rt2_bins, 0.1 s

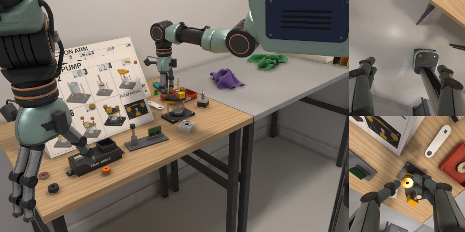R 571 -367 121, 0 0 -100, 23 -97 0, 26, tips 0 -22 146, 12 21 147, -12 21 147. L 376 356 265, 0 0 -100, 0 -100 0, 126, tips 0 75 145, 12 -74 147, -12 -74 147. Base. Camera 4 639 586, 42 -79 -45, -89 -45 -5

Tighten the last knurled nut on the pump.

0 128 128 128 128 128 170 202 128 128 128 128 128 128 128 128 128 128 128 128 128 128 128 0 128 128 128 128 128 128 128 128 128 128 128 128
